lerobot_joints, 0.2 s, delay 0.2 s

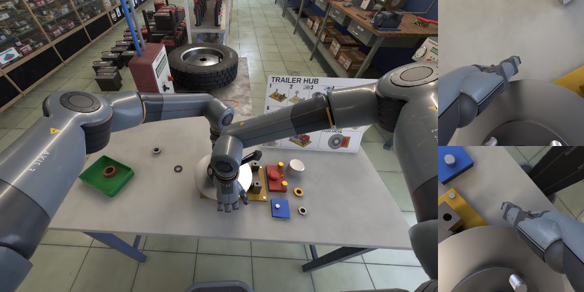R joints 90 44 -106 104 -89 57 72, 437 -46 913, 59 4 -81, -80 -5 -59, 0, tips 67 95 79, 27 81 105, 6 85 111, -16 79 106. L joints 86 24 -100 59 -78 64 -128, 545 -41 910, -57 -3 -82, -82 -4 57, 0, tips 67 -95 79, 27 -81 104, 6 -84 111, -16 -79 105. Torso joints 729. Head -2 49. Camera 134 -3 1481, 66 -2 -75, -4 -100 0
{"right_j1.pos": 89.9, "right_j2.pos": 44.0, "right_j3.pos": -106.1, "right_j4.pos": 103.8, "right_j5.pos": -89.1, "right_j6.pos": 57.4, "right_j7.pos": 71.8, "right_grip.pos": 0, "right_thumb_x.pos": 67.2, "right_thumb_y.pos": 95.1, "right_thumb_z.pos": 79.0, "right_index_x.pos": 27.2, "right_index_y.pos": 81.1, "right_index_z.pos": 104.8, "right_middle_x.pos": 5.6, "right_middle_y.pos": 84.9, "right_middle_z.pos": 110.8, "right_ring_x.pos": -15.8, "right_ring_y.pos": 78.9, "right_ring_z.pos": 105.6, "left_j1.pos": 85.9, "left_j2.pos": 24.4, "left_j3.pos": -100.2, "left_j4.pos": 58.7, "left_j5.pos": -78.2, "left_j6.pos": 64.0, "left_j7.pos": -128.2, "left_grip.pos": 0, "left_thumb_x.pos": 67.1, "left_thumb_y.pos": -95.3, "left_thumb_z.pos": 79.3, "left_index_x.pos": 27.3, "left_index_y.pos": -81.1, "left_index_z.pos": 104.5, "left_middle_x.pos": 5.6, "left_middle_y.pos": -84.2, "left_middle_z.pos": 111.1, "left_ring_x.pos": -15.8, "left_ring_y.pos": -78.8, "left_ring_z.pos": 105.4, "t1.pos": 729.1, "pan.pos": -2.1, "tilt.pos": 48.8}

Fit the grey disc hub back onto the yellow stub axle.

{"right_j1.pos": 88.5, "right_j2.pos": 43.4, "right_j3.pos": -106.2, "right_j4.pos": 102.5, "right_j5.pos": -88.9, "right_j6.pos": 56.8, "right_j7.pos": 70.8, "right_grip.pos": 0, "right_thumb_x.pos": 67.0, "right_thumb_y.pos": 95.3, "right_thumb_z.pos": 79.0, "right_index_x.pos": 27.2, "right_index_y.pos": 76.4, "right_index_z.pos": 103.2, "right_middle_x.pos": 5.6, "right_middle_y.pos": 85.1, "right_middle_z.pos": 111.1, "right_ring_x.pos": -14.8, "right_ring_y.pos": 72.2, "right_ring_z.pos": 102.5, "left_j1.pos": 85.6, "left_j2.pos": 23.7, "left_j3.pos": -100.8, "left_j4.pos": 58.5, "left_j5.pos": -79.6, "left_j6.pos": 62.6, "left_j7.pos": -127.0, "left_grip.pos": 0, "left_thumb_x.pos": 67.1, "left_thumb_y.pos": -95.3, "left_thumb_z.pos": 79.3, "left_index_x.pos": 26.2, "left_index_y.pos": -75.9, "left_index_z.pos": 101.9, "left_middle_x.pos": 5.6, "left_middle_y.pos": -84.4, "left_middle_z.pos": 111.1, "left_ring_x.pos": -15.7, "left_ring_y.pos": -74.2, "left_ring_z.pos": 103.1, "t1.pos": 730.1, "pan.pos": -2.1, "tilt.pos": 48.7}
